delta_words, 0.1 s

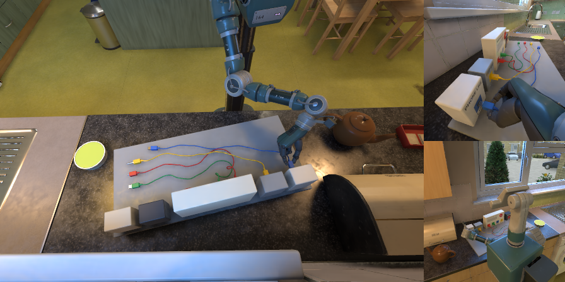R 282 706 272, 15 79 -60, -98 3 -20, 5, tips 15 32 124, 16 59 126, 7 45 62, -10 43 56, -22 42 51. Base. Camera 769, -2 89 46, 100 3 0

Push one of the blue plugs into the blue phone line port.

R right 2 near 5 tipaway 0 close 5t504515495i503485494m500500500r500500500l500500500 B500500500
